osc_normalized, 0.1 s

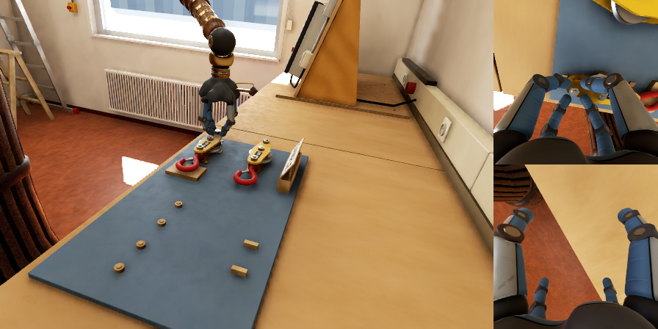R 353 -669 1252, 1 -1 -100, 17 -99 1, 195, tips 0 -110 179, 109 0 179, 0 109 179, -109 0 179. L 558 352 1031, -1 0 -100, 76 -65 0, 34, tips 0 27 179, 26 0 179, 0 -27 179, -27 0 179. Base. Camera 771 -603 1416, -9 88 -47, 99 15 8

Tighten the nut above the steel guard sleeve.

[0.000, 0.000, 0.000, 0.000, 0.000, 0.000, -1.00, 0.000, 0.000, 0.000, 0.000, 0.000, 0.000, 0.000, 0.000, 0.000, 0.000, 0.000, 0.000, 0.000, 0.000, -0.002, 0.005, -0.004, 0.289, 0.65, 0.000, 0.000, 0.000, 0.000, 0.000, 0.000, 0.000, 0.000, 0.000, 0.000, 0.000, 0.000, 0.000, 0.000, 0.000]
